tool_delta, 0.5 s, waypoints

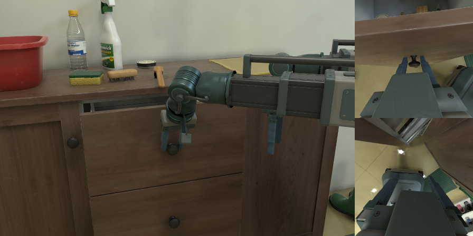R 284 409 933, 0 100 0, 48 0 88, 80. L -20 368 843, -15 82 55, 96 0 27, 35. Camera 1038, -1 33 95, 100 2 0

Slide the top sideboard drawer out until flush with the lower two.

R500500500 L492500496500499500545
